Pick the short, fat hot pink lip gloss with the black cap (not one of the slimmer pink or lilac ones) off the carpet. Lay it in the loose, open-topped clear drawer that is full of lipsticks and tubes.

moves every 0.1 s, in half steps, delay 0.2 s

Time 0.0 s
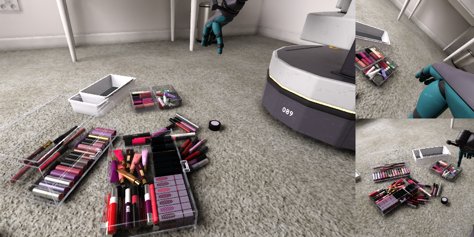C532 R534545456500600500458500591093t515490622i521603619m504605623r487605619l472601598e573493440

hold
R500498500m500499500
Ri498500500m500485501r500493502l500498501
Ri496500500m500461494r500464501l501481507
Ri495500500m501442477r501442485l504457503
Rm502449466r503439464l509440482
Rm502470470r504461462l509452467
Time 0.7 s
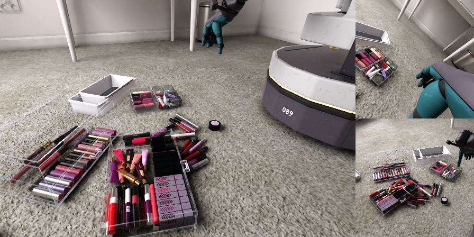C532 R534545456500600500458500591080t515490622i518603619m504567617r487571621l473582605e573493440

Rr503484472l507474470
Rm501497493r501497489l503492484
Rm500499498r500497499l501499498
Rr499501507
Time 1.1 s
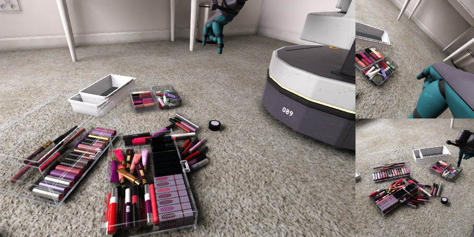C532 R534545456500600500458500591065t515490622i516603619m506537588r491532581l481533573e573493440

Rr498508513
Rr498509513
Rr499510512
Rr500512511
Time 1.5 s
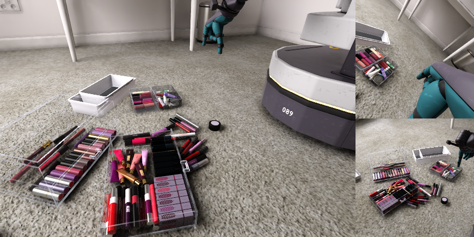C532 R534545456500600500458500591065t515490622i516603619m506536587r489538593l481533575e573493440

Rr500513510
Rr500514509
Rr500515508
Rr500516507
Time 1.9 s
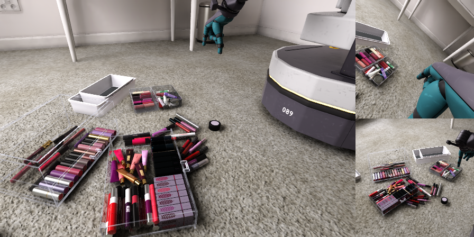C532 R534545456500600500458500591065t515490622i516603619m506536587r489550605l481533575e573493440

Rr499516506
Rr499514504
Rr499510503
Rr500508503
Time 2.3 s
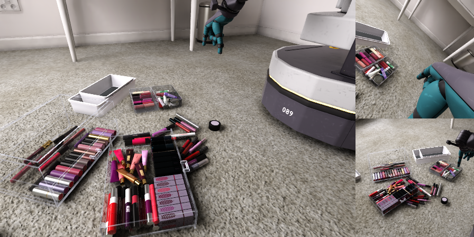C532 R534545456500600500458500591065t515490622i516603619m506536587r488572614l481533575e573493440

R501506501r500506502
R501520501r500506502e500520500
R499534501r500506502e500536500
R499542501r500505502e499544499
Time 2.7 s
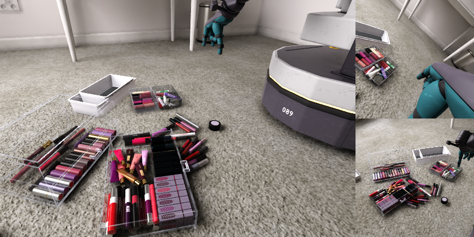C532 R534547456500600500458500591065t515490622i516603619m506536587r488581617l481533575e573495440

R500538500r500505501e501542499
R501524501r500506501e500528500
Rr500506501
Rr500505501
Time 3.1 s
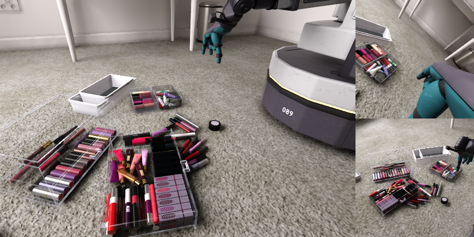C532 R534554456500600500458500591065t515490622i516603619m506536587r488588619l481533575e573502440

R500500500r500505500
Rr500506500
Rr500506500
R499500499r500505500
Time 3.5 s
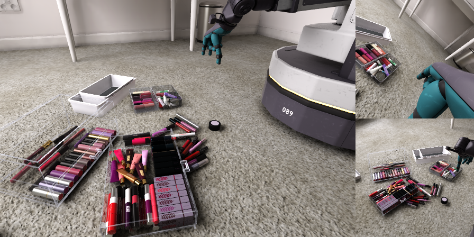C532 R534555456500600500458500591065t515490622i516603619m506536587r488595620l481533575e573503440

R491508492498494496500r500505500
R477520477494482489500r500504499
R461536460490468484500
R444550443486454480500
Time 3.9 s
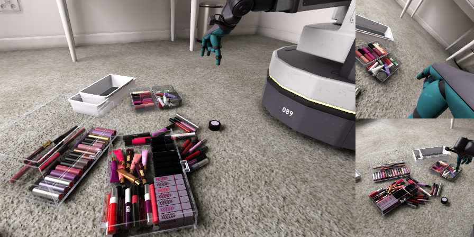C532 R532557454503600498454503589065t515490622i516603619m506536587r488602620l481533575e571504439

R430560428483442477500
R420568419480434477500
R409572409478426480500
R404574407478422486500
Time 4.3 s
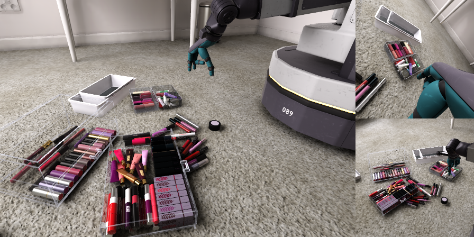C532 R521567442519598494429518569065t515490622i516603619m506536587r488603619l481533575e560508437

R402572411477422493500
R404568418479428500500
R409562428482434505500
R417554437484442510500
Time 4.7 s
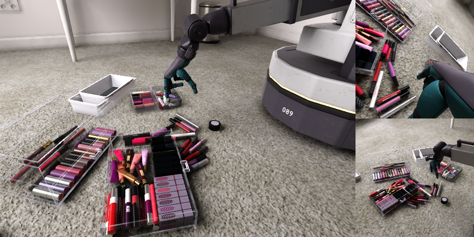C532 R499584421533594495406533513065t515490622i516603619m506536587r488603619l481533575e534523431

R429544451487454512500
R444534464489468512500
R466520478492480509500
R484508491
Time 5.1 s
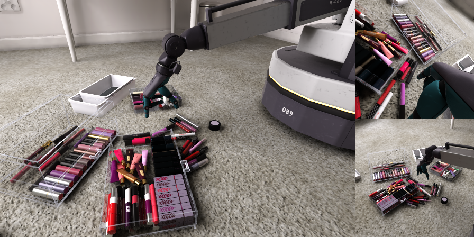C532 R485593411529596498406528480065t515490622i516603619m506536587r488603619l481533575e522531428

R496500499
R500498500499500501500
hold
hold
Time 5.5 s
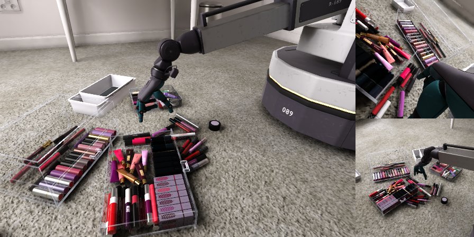C532 R482595409526596497407525473065t515490622i516603619m506536587r488603619l481533575e518534428

R495502488497498500500
R487506467491496498500
R482516454489496498500
R483528459489496498500
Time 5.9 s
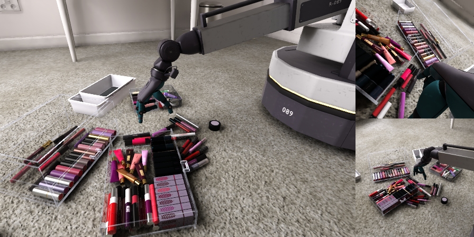C532 R482595407526596496407524472065t515490622i516603619m506536587r488603619l481533575e518535428

R491536471490498499500
R498536485
R501526496
hold
